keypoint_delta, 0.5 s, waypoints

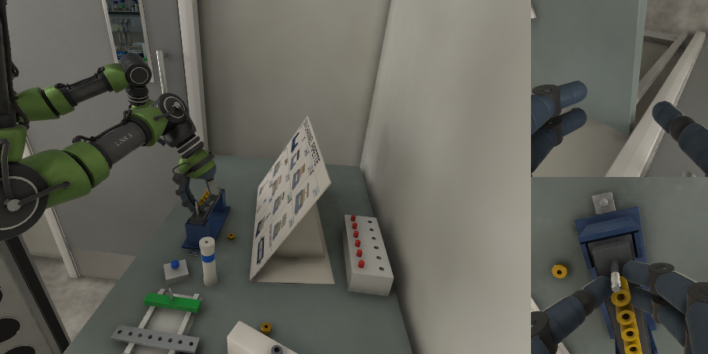R -160 423 630, -6 100 3, -96 -7 26, 8, tips 0 -13 145, 12 11 146, -12 13 147. L -317 367 947, 51 85 15, -85 48 20, 50, tips 0 34 146, 12 -33 147, -12 -33 147. Base. Camera 533, 1 47 88, 100 -2 0

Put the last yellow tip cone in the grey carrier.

R500502500504500499496500501t500499500i500502500m500502500 L500501500497501501505497499t500500500i500500500m500500500 B500500500
